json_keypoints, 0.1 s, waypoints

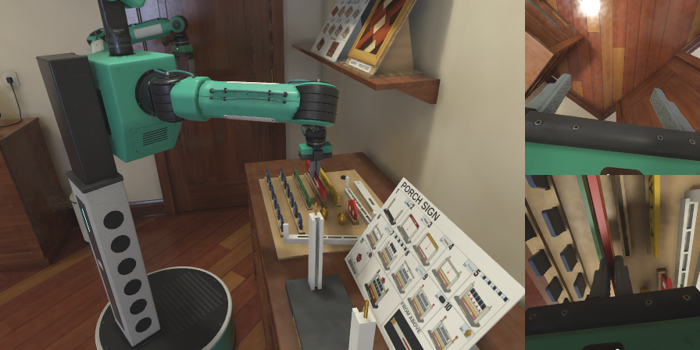R 520 -387 129, 0 0 -100, 82 -58 0, 7. L 477 376 434, 0 0 -100, 0 100 0, 110. Base. Camera -369 -1130 705, 58 68 -44, 74 -67 -5
{"right": {"points": [519.9, -387.6, 248.5, 509.1, -379.3, 128.6, 531.1, -394.9, 128.5]}, "left": {"points": [476.9, 376.1, 553.8, 476.6, 441.0, 433.7, 476.6, 311.0, 433.8]}, "base": [0.0, 0.0, 0.000]}

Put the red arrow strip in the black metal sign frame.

{"right": {"points": [470.5, -431.0, 294.3, 461.4, -424.9, 174.4, 477.9, -436.4, 174.2]}, "left": {"points": [476.6, 376.5, 553.6, 476.5, 441.5, 433.6, 476.5, 311.5, 433.7]}, "base": [0.5, 0.5, 0.000]}
